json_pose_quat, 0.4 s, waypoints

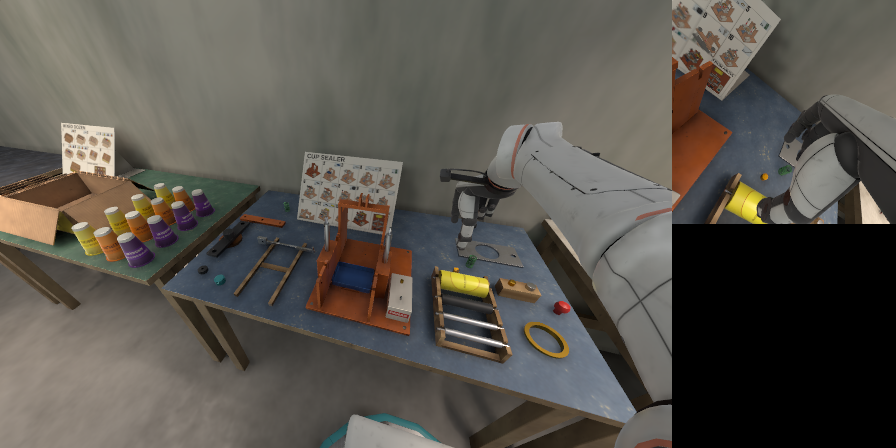R 586 -23 218, -2 -5 -100, 100 -1 -2, 66, tips 21 7 177, 21 126 178, 9 62 105, -14 57 94, -31 55 85. Base. Head 15 37. Camera 24 179 606, 77 21 -60, 26 -97 0
{"arm": {"position": [0.586, -0.023, 0.218], "rotation": [0.011, 0.710, 0.704, -0.025], "gripper": 0.066, "thumb": [0.021, 0.007, 0.177], "index": [0.021, 0.126, 0.178], "middle": [0.009, 0.062, 0.105], "ring": [-0.014, 0.057, 0.094], "little": [-0.031, 0.055, 0.085]}, "base": [0.000, 0.000, 0.000], "head": [0.264, 0.646]}

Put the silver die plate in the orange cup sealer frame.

{"arm": {"position": [0.669, -0.130, 0.149], "rotation": [0.007, 0.712, 0.702, -0.013], "little": [-0.030, 0.055, 0.085]}}
